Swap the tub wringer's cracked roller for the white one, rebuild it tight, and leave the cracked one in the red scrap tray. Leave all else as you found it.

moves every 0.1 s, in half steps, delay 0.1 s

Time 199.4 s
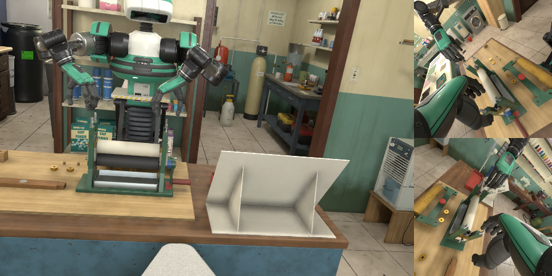C518 R395580541495600501596505471060t515509624i521584625m504585625r488585621l472587609e340545617 L475579556507600501598492517060t515491624i521416626m504415626r487415621l473413610e517553631

R411508476497568495500 L499494549498446504500
R412510477497568495500e435500544 L499498552499444506500
R417518477497568495500e443498544 L496500551499444506500
R422528478497568495500e452502540 L496500551498446504500
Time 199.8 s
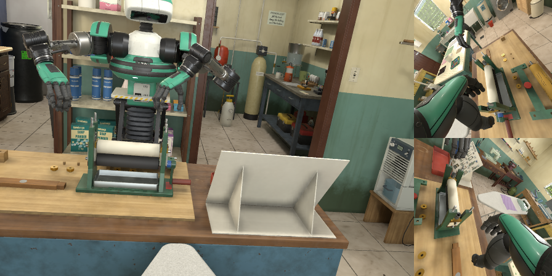C518 R380583537498600501576502435060t515509624i521584625m504585625r488585621l472587609e327546625 L474579565505600502587495549062t515492624i521415626m504414626r487415621l473412609e530560642

R429548480497562495500e464510532 L496500548498446504500
R438572484498550497500e473516528 L496500548498446504500
R449592486500540500500 L495504547499444503500
R461602488500536500500 L497508546499444503500
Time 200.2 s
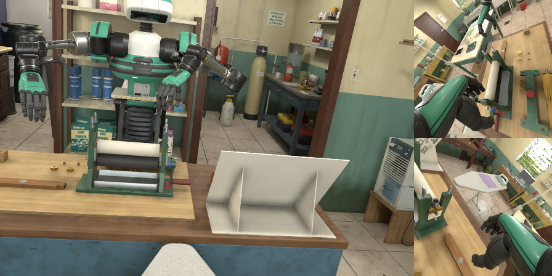C518 R367596533500600500547500412060t515509624i521584625m504585625r488585621l472587609e321549630 L473579575502600501563498578062t515492624i521415626m504414626r487414621l473412609e539561652

R466606489500536500500 L499512542498444504500t500505500i500495500m500495500r500494500l500495499
R467608491498534501500 L498518540498446504500i500494500
R470602491498532501500 L496524541499448503500
R473596492498532501500 L495536542501450502500t500502500e506506513
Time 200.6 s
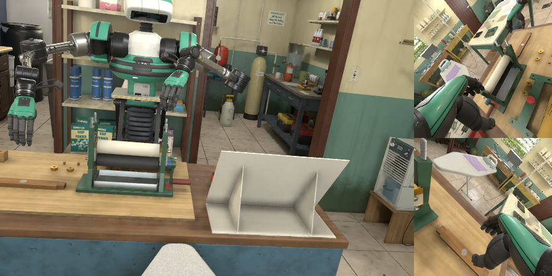C518 R361617531500600500525500403060t515509624i521584625m504585625r488585621l472587609e322555631 L473583583500600499530501595071t515496624i521410626m504410626r487409621l473407608e542562658

R479588495500526500500e516526492 L497542538501454502500
R485580496500516500500e518524490 L496544529501460502500
R492568498498508501500e516520492 L497540521502466499500
R497558499 L497538517502472499500
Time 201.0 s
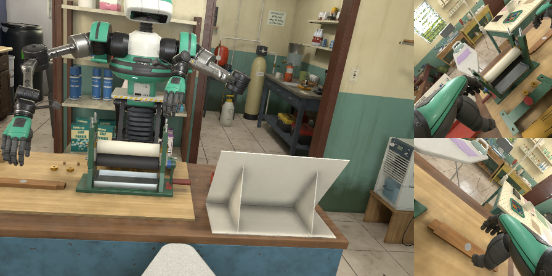C518 R357633530500600500512500401060t515509624i521584625m504585625r488585621l472587609e325560630 L472591589500600500501500600073t515497624i521409626m504410626r487409621l473407608e542564659

R500546500 L497530514502478499500
R500536500500500500500 L498524511500484500500
R498524501 L500516507500488500500
R500510500
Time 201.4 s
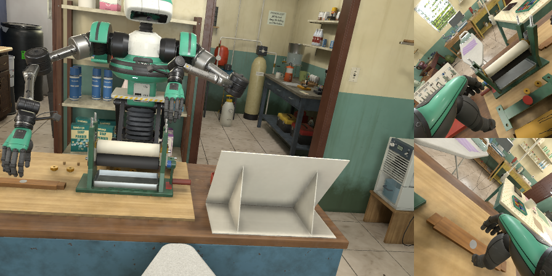C518 R357641530500600500511500401060t515509624i521584625m504585625r488585621l472587609e328563629 L472596591500600499488500599073t515497624i521409626m504410626r487409621l473407608e541567659

hold
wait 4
R499500498 L500500500
hold
hold
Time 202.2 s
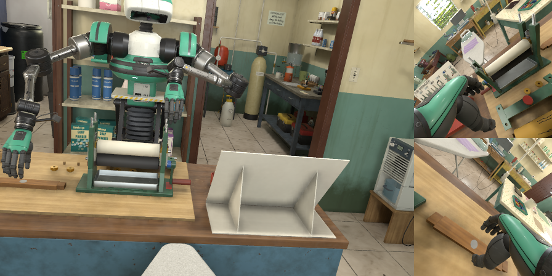C518 R357641530500600500511500401060t515509624i521584625m504585625r488585621l472587609e328563629 L472596591500600500488500599073t515497624i521409626m504410626r487409621l473407608e541567659

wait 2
Lt500504500i501496500m500497500r500507500l500502501
Lt500509500i502490500m501492500r501531490l501518503
Lt500512499i503487499m502488500r502548467l506545491
Lt500510498i502491498m502488499r502539451l507551465
